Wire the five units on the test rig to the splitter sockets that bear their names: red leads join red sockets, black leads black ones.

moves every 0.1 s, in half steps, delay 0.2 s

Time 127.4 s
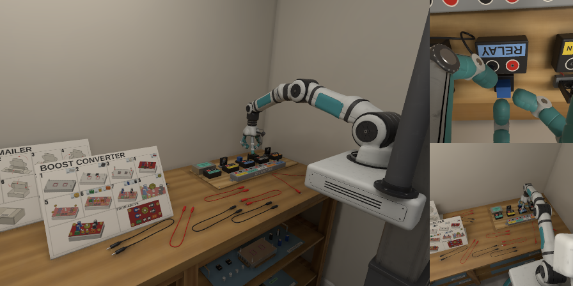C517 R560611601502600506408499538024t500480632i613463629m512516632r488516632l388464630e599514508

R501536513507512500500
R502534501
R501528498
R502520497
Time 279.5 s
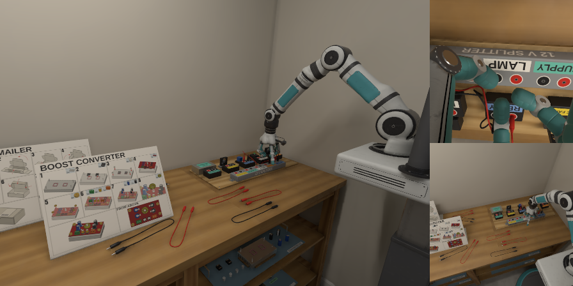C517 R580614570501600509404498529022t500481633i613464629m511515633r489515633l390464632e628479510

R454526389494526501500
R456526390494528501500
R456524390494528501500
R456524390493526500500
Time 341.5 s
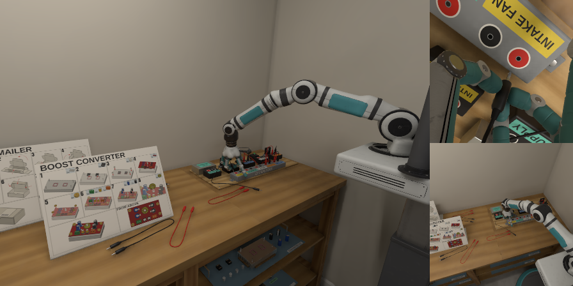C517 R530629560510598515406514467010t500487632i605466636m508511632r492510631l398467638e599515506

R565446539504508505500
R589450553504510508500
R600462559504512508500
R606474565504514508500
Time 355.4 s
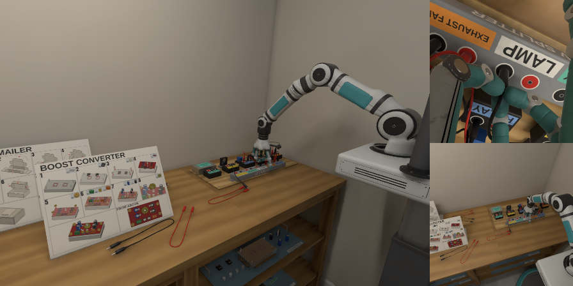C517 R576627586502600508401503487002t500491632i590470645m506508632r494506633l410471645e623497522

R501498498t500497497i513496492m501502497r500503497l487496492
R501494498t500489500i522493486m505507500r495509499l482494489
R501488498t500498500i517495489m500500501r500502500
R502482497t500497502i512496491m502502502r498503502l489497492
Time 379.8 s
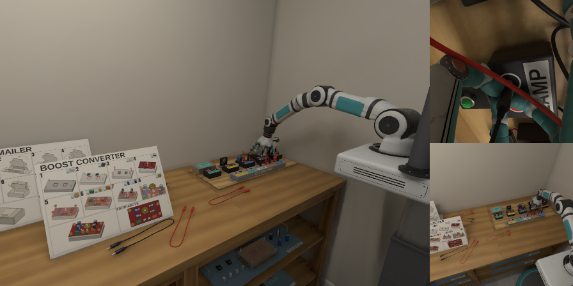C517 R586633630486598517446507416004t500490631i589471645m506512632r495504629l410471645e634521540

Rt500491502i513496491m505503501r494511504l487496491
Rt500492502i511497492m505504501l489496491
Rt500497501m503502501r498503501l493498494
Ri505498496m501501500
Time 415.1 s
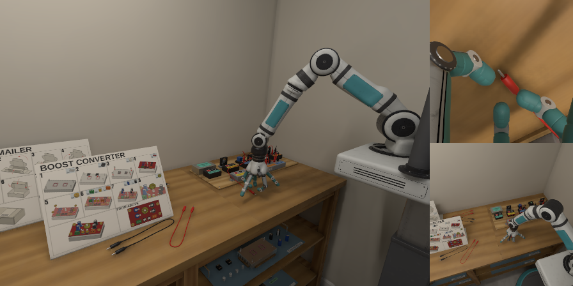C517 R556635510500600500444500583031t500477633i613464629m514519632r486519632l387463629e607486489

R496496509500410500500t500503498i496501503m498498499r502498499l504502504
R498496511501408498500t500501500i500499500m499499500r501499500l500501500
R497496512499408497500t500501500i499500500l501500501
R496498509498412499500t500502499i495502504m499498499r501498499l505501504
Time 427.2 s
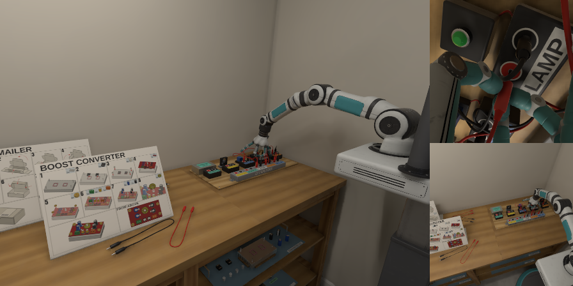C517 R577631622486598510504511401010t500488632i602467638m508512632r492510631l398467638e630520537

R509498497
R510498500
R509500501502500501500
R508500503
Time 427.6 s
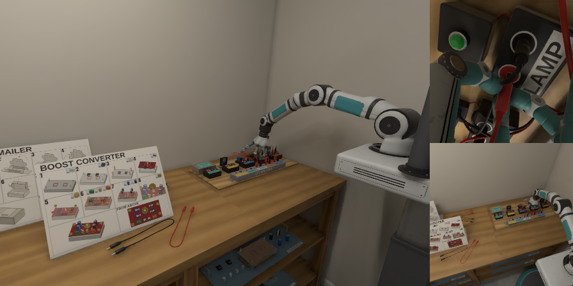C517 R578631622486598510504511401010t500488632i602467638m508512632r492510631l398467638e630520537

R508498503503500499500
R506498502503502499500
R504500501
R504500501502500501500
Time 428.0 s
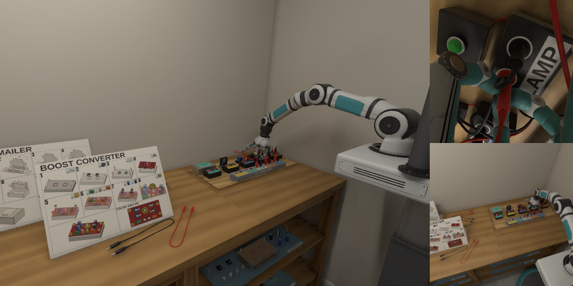C517 R579631622486598512504512401009t500488632i602467638m507512632r492510631l398467638e631519537

hold
hold
R500498500
hold
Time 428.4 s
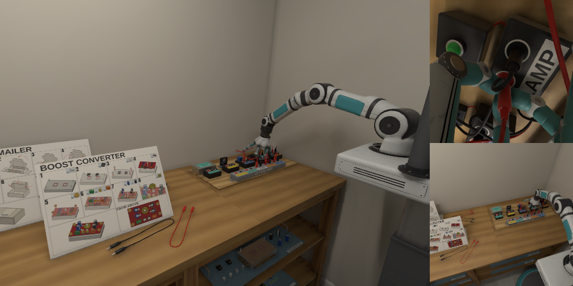C517 R579632623485598513503513401009t500488632i602467638m507512632r492510631l398467638e631518537

R500498500
R501498503
R499498504
R498500503
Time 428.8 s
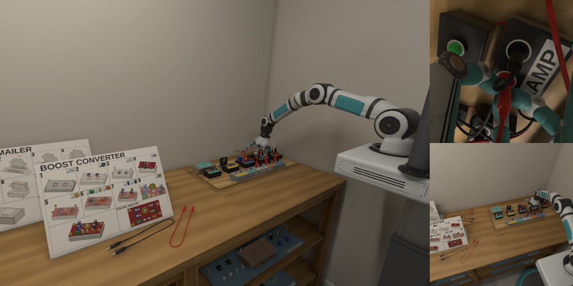C517 R579632623485598513503513401009t500488632i602467638m507512632r492510631l398467638e631519537

R500500500
hold
hold
R502500501t500502498m499497499r501499499l499500500
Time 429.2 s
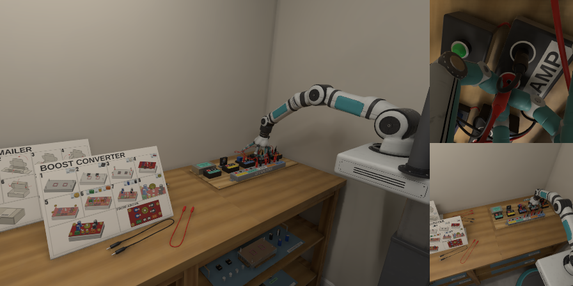C517 R579632624485598513503513401009t500488632i602467638m507511631r492510631l398467638e631520538

Rt500506495m497494497r503496497l500500501
R502502501t500511492i498501501m494490494r506493494l503501502
R502504501t500512490i496502503m494490492r506492493l505501503
R503506499t500511491i495502503m494489493l503501502
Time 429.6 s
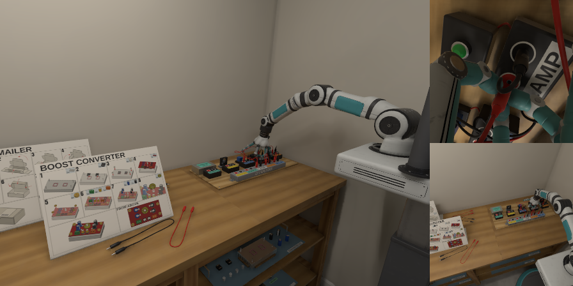C517 R579632624485598513503513401008t500488632i602467638m507511631r493509631l397467638e631520538

R503508499i494502504l505502503
R503508499l505502503
R503510499i495502503
Rl504501502
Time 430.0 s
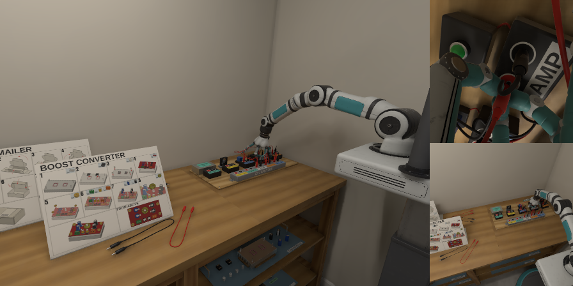C517 R578632624485598513503513401006t500490631i597468641m506511631r494507629l402468641e631521538

R502508501
Ri498500501l503501501
hold
Rl503501501
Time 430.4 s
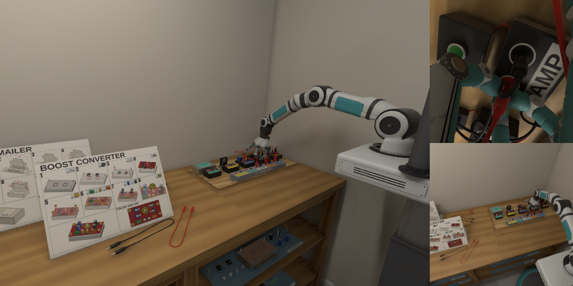C517 R578633624485598513503513401006t500490631i593470644m506511631r494507629l407470644e631522538

hold
Rt500509493m495490494r505495496
R502502501t500506495m497492496r503497497
R502500501t500505496m497493497r503498498
Rt500503497i505499497m499495498r501500499l494498497
Rt500497500i515496490m502499500r499503501l487496493
Rt500494502i515495490m503502502r497506503l480494487
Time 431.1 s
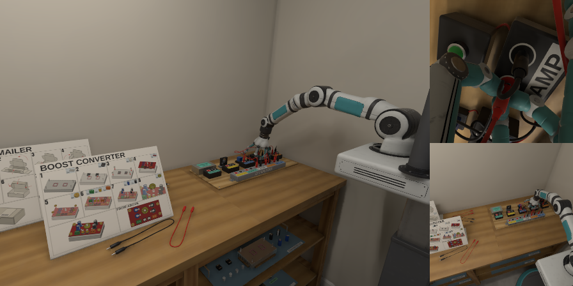C517 R579633624486598513503513401006t500490631i591470645m506511631r494508630l411471645e631522538

Rt500494502i513496491m504502502l487496491
Rt500495502i511496491m504502502l488496491
R504496498t500496501
R509484497t500499500i503499497r499501500l495498496
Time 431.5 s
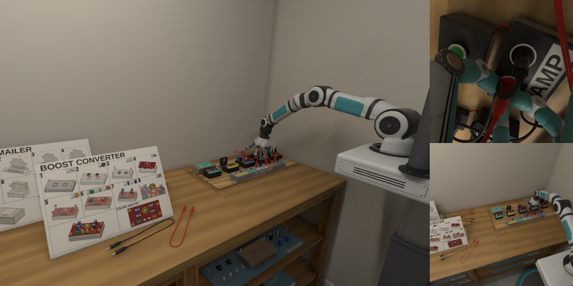C517 R578633624485598513503513401014t500485632i606466635m508513632r491512632l394466635e631522538

R514472497
R511474498i504498496
R505488496t500501499i504499496m499500500
Ri503499498
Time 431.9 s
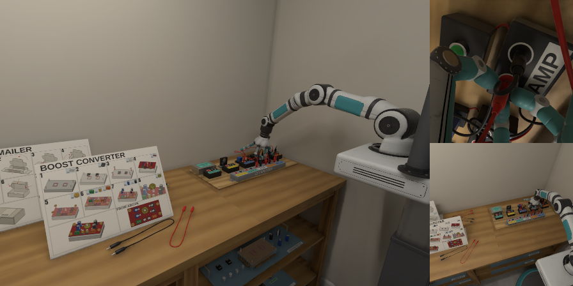C517 R579631624485598513503513401019t500482633i609465632m511514633r490514632l387463629e631518537

Rt500503499m499499500r501499500
Rt500505500m497496500r503496500
Rt500505500m497496500
Rt500505500m497496500r503496500
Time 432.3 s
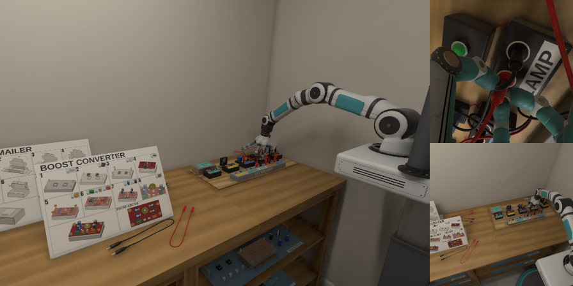C517 R580630623485598513503513401018t500483632i613463629m510514633r490513632l387463629e632517537

Rt500505500m497496500
Rt500501500m497496500r500500499
Rt500502498i499500501m499498498r501498498
Rt500504497i496501504m498497497r503496498l503501502
Ri495502505l504501504
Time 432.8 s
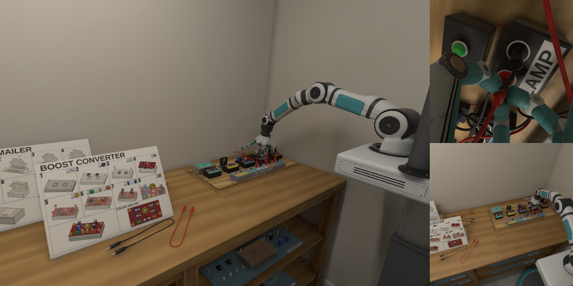C517 R580629623485598513503513401010t500487634i613463629m507510634r492511634l387463629e632517537

Rl504501504
Ri497501503r502497498l506502505
Rl504501503
hold
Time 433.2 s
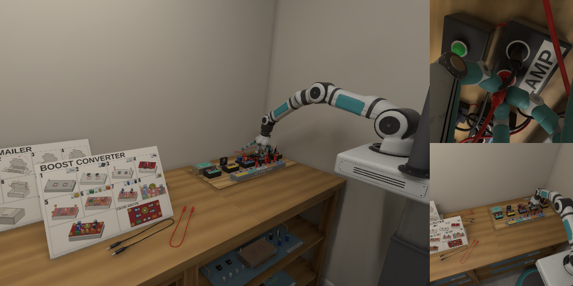C517 R580630623485598513503513401009t500487634i609465633m507510633r493510633l390464632e632517537

Rt500505496r503497497l497499498
Rt500508494i499500501m496494495r504494495l496499497
Rt500511491i497501502m494492492r506492492l498500498
R503500499t500513490i495501504m493491492r507491492l501501501
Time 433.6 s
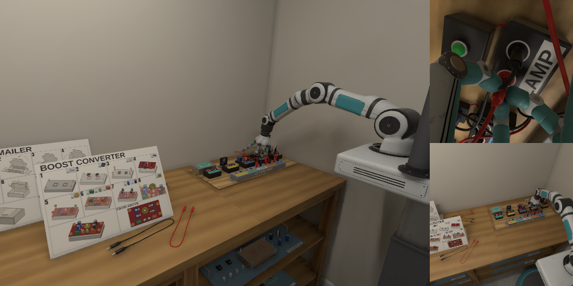C517 R580630623485598513503513401009t500487634i607465634m507510633r493510633l398466638e632517537

R502502501i495502504l503501502
R503504499i497501502m493490492r507490492
R503506499t500513489m492489491r508489491l501500501
R501506498t500514488m492489490r508489490l503501502
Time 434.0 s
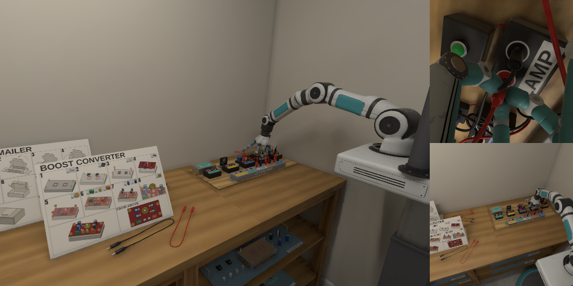C517 R580630623485598513503513401008t500489633i602467639m507510633r493510633l398467639e632518537

R501508498i497501502l504501502
Rt500514489i496501502l503501502
R500508500l503501501
Ri497501502l504501502
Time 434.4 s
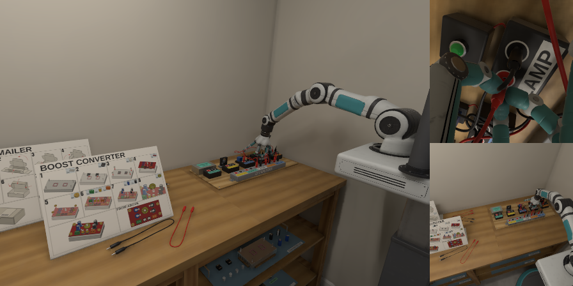C517 R580630623485598513503513401007t500489633i600468640m506510632r492510633l401468641e632518537

Ri496501502l503501502
Rl504501502
hold
Ri498501501l502501501
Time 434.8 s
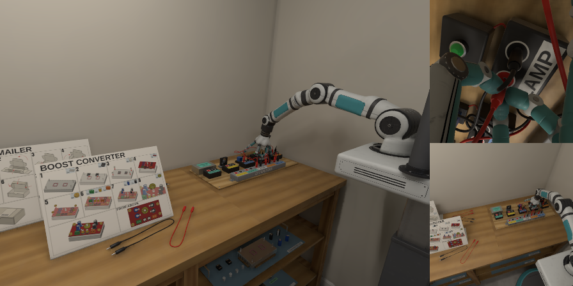C517 R580630623485598513503513401007t500489633i595469642m506510632r492509633l405469643e631518537

R500504500i498501501l502501501
R500502500m493489491
Rt500509492i504499497m495493493r506493493l496499498
Rt500500497i513496492m501500497r501500497l487496492
Rt500494500i518494488m504505500r497505500l481494487
Rt500493501i515495490m504505501r497505501l483494488
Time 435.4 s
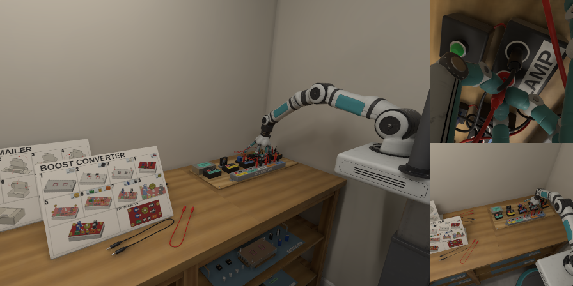C517 R580630623486598513503513401008t500489633i591470644m506510632r492510633l409470644e631518537

Rt500493501i511496491m504506502r496505501l489496491
Rt500497501m502502501r498503501
Rt500499500i503499497r499501500
R503494499
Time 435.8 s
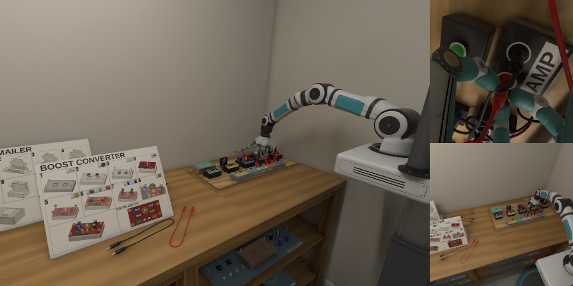C517 R580631623485598513503513401020t500482633i610464632m510514632r490514632l389464631e631518537

R503488499
R503480499i503499497
R503474499
R503474499
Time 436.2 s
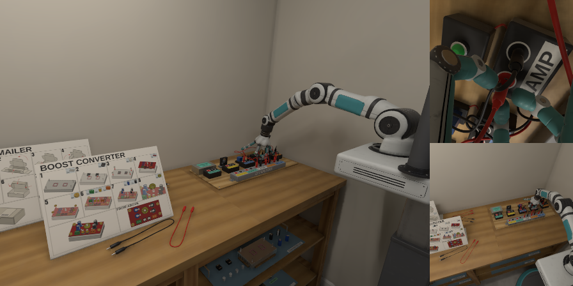C517 R580630624485598513503513401022t500481633i611464631m511515633r489515633l389464631e632518537

R503482499
R501492498
hold
hold
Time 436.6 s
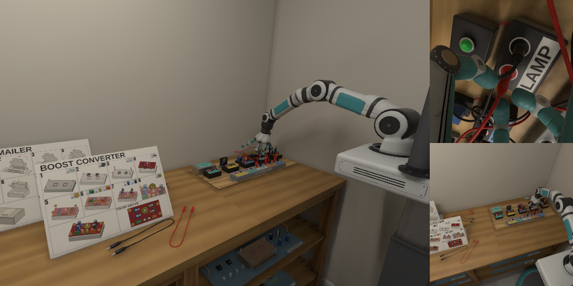C517 R580625624485598513503514401022t500481633i612463630m511515633r489515633l389464631e632515537

hold
R498498499
R497498498t500502500i501500499m499499500r501499500
R497500498t500505500m497496500r503496500
Rt500505500
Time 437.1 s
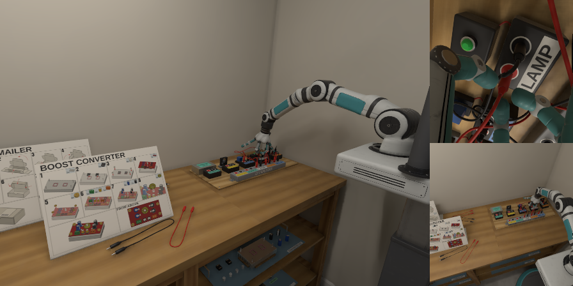C517 R579625624485598513503513401022t500481633i612463630m511515633r489515633l389464631e632515537

R501498498t500505500m497496500r503496500
Rt500505500m497496500r503496500
Rt500505500m498498500r503496500
Rt500505500m500500499r503496500
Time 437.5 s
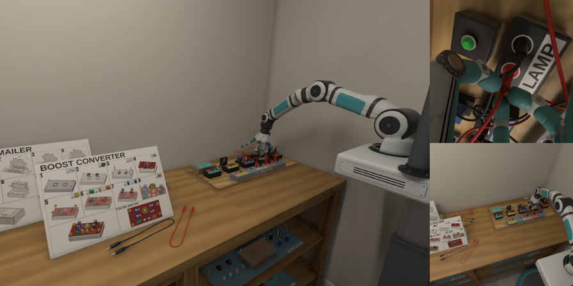C517 R579625623485598513503513401012t500487633i611464631m508511633r492511633l389464631e632515537

Rt500501500r503496500
Rr504495500
Rt500503497i501500499m497497498r502497497
Rt500509493i499500501m494493495r504494493l501501501
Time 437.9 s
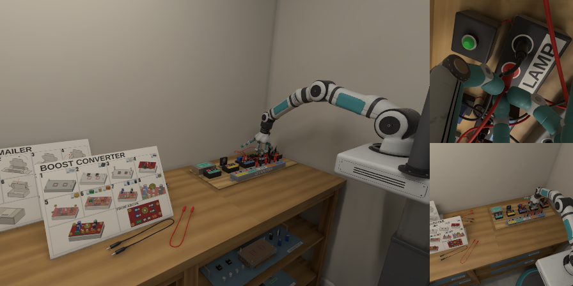C517 R579625624485598513503513401007t500490633i611464631m508511633r494508634l389464631e632515537

Rt500514489i496501503m492489492r507491489l505502504
Rt500513490i494502505m493490492r507491490l507502506
R506500499t500510492i494502505m494492494r506493493l506502505
R509504501t500511491i494502505m494491493l503501502
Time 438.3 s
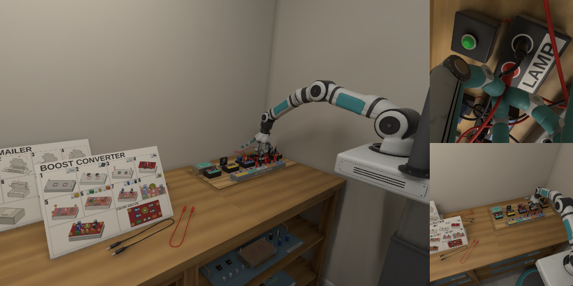C517 R579625623485598513503513401003t500492632i608465633m507509632r494506632l393465635e631515537

R509508501i494502504r507492492
R506514499t500512490i497501502m493491492l502500501
R503522499i498501501m493490492r508492491l504501503
R503528499t500513489i496501502r508491491l506502504
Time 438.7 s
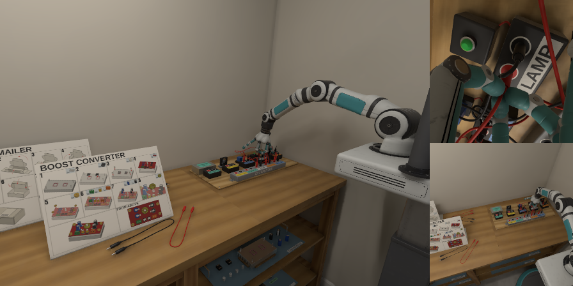C517 R580625624485598513503514401003t500492632i601467639m507509632r494506632l398467638e632515537

R504532498i495502503m493490492l505502503
R504532498i494502503l501500500
R504534498i494502503l501501501
Ri495502503r508491492l503501502
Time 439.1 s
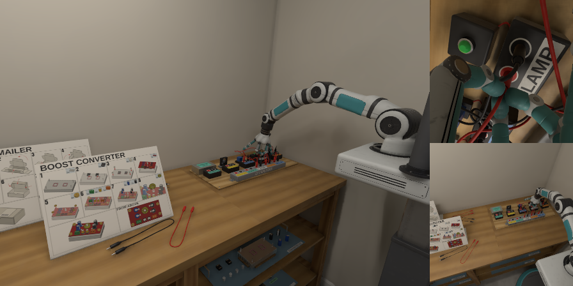C517 R580627624485598513503514401003t500492632i597469641m507510631r494507631l404469642e632517537

R504532498i495502502
Rt500512490l501500500
R504530498
R504518498l500500499
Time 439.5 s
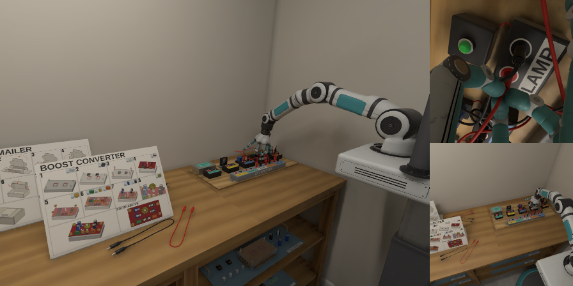C517 R580627624485598514503514401004t500492631i590471645m507510630r494507631l406469643e632517537

R504506498t500512491l501500501
R505502496t500507494i506498497m496494496r505496496l497499498
R503500495t500496498i515495491m501501499r499504499l488496492
R503496495t500489500i519493488m505506501r495509501l487496491
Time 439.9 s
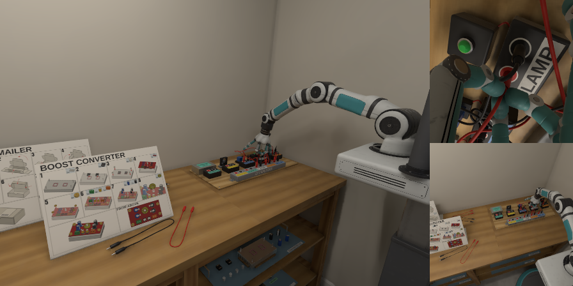C517 R580627624485598513503513401003t500492632i589471645m506510631r494506631l405469643e632517537

R502488497t500496501i517494489m501501502r499504502l488496491
R502482497t500496502i511496492m502502502r498504502l490497492
R502478497t500496501i506498495m502503501r498504501
R504468498t500492500m505506500r495507500
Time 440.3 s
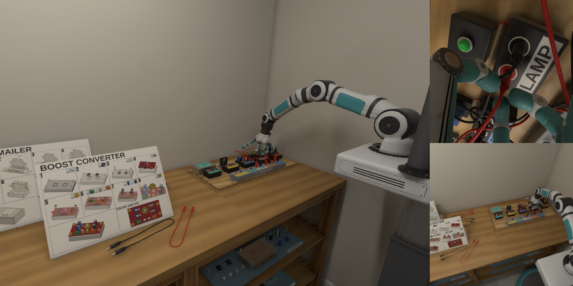C517 R580626623485598513503513401014t500485632i609465633m509512632r491512632l392465634e632515537

R503454499t500489500m506509500r494509500
R503448499t500489500i501500499m507510500r493509500
R501452498t500489502m507510502r493509502
R501462498
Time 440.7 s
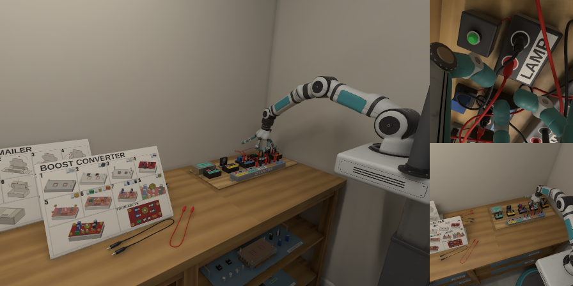C517 R580618623485598513503514401031t500476632i612463630m513518632r487519632l387463629e633510535

R501474498t500496501r497504501
hold
hold
hold
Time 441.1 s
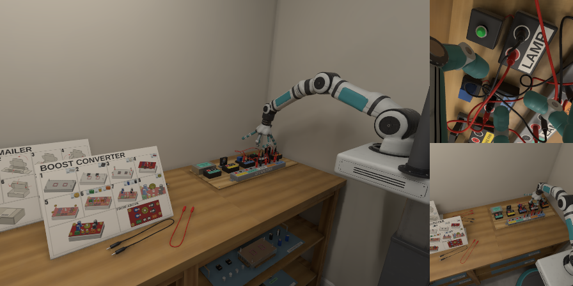C517 R580611623485598513503514401049t500467634i613463629m519526634r481526634l387463629e633506534

hold
B500501500
B500509499
B499521498
R498496496 B499528497
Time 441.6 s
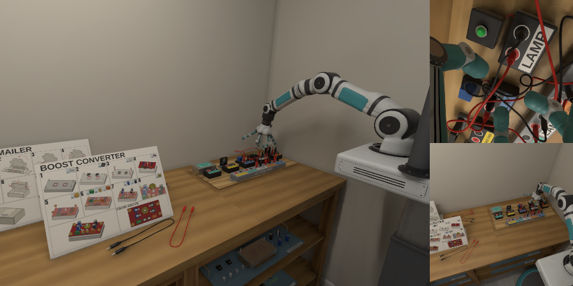C517 R580611623485598513503513401050t500467634i613463629m519527634r481526634l387463629e633506534

B499525498
hold
hold
hold
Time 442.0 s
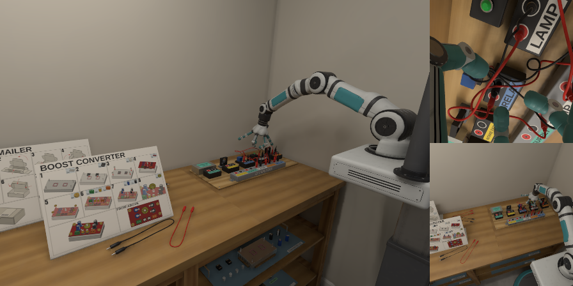C517 R572611616486598513503514401050t500467634i613463629m519527634r481526634l387463629e626506528

hold
hold
hold
hold
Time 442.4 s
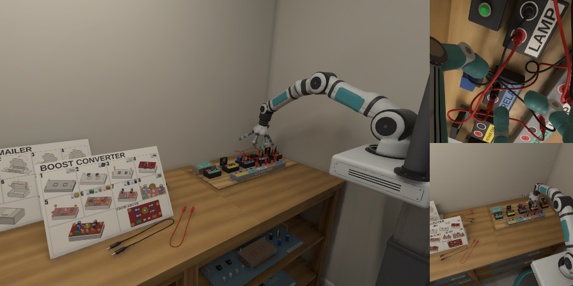C517 R574611618485598513503513401050t500467634i613463629m519527634r481526634l387463629e626506528

hold
hold
R494496484500496500500t500502499m499498499r501498499
R482494466501492498500t500506499m497496499r503496499
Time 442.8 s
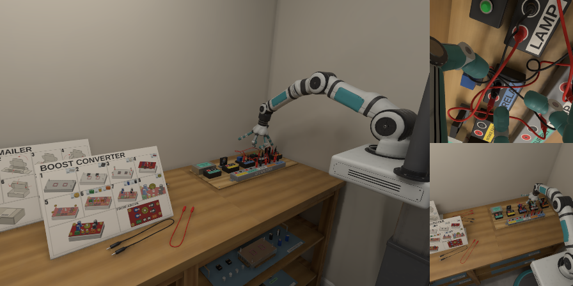C517 R573611617485598513503513401050t500467634i613463629m519527634r481526634l387463629e626506528

R464494439501486496500t500509499m495493499r505493499
R450496417501482496500t500510499m494492499r507491499
R440498404501478496500t500507500m497495500r503496500
R437500397501476496500t500505500m497495500r503496500
